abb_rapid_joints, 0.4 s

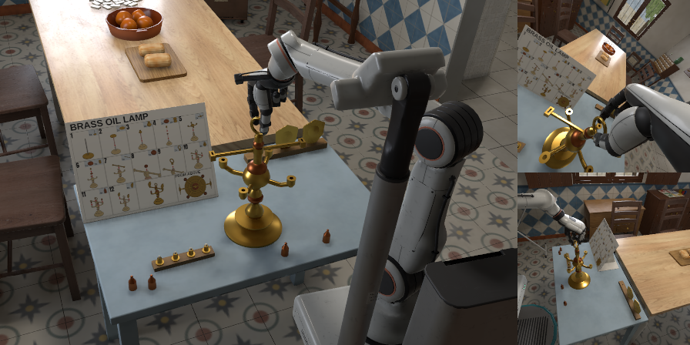R joints -24 -9 106 -35 60 15, 552 178 1127, -2 -3 -100, 100 0 -2, 7, tips 21 44 177, 29 88 178, 8 57 91, -14 54 84, -30 54 77. Torso joints 462. Camera -686 578 1975, 75 -24 -62, -27 -96 5
MoveAbsJ [-24.1,-8.5,106.2,-35.4,59.7,15.2], vmax, fine, tool0;
g_MoveTo 7.0;
Set_thumb [20.8,44.2,176.7];
Set_index [29.2,87.7,178.0];
Set_middle [7.9,57.2,90.8];
Set_ring [-13.8,53.8,83.9];
Set_little [-30.0,54.0,76.6];
Set_torso [462.1];

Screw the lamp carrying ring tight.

MoveAbsJ [-18.6,-9.1,106.6,-17.7,54.5,-11.9], vmax, fine, tool0;
g_MoveTo 6.1;
Set_thumb [17.8,44.7,177.6];
Set_index [29.5,88.1,178.8];
Set_middle [7.8,57.2,90.7];
Set_ring [-14.2,54.1,83.6];
Set_little [-29.1,54.1,76.9];
